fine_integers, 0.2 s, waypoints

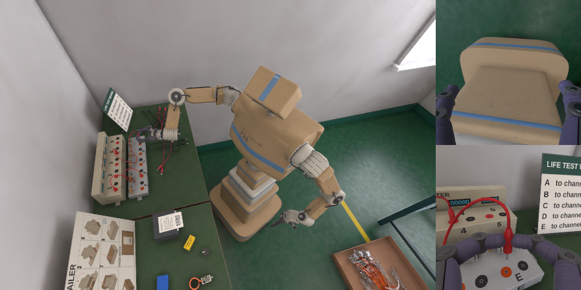R 534 -543 930, 67 -71 -20, -72 -69 4, 4, tips 0 -11 129, 0 10 129. L 26 314 501, -13 -23 -96, 99 7 -15, 126, tips 0 75 146, 0 -74 147. Base. Camera 650 382 1890, -39 -47 -80, -79 61 2
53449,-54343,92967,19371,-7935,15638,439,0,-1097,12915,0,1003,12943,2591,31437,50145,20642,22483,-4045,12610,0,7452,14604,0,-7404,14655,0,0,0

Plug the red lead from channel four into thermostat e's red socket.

54146,-56009,87771,18214,-7760,16826,0,0,276,11955,0,-1144,11476,2542,31385,50180,20626,22492,-4089,12610,0,7454,14603,0,-7404,14655,21,27,-7
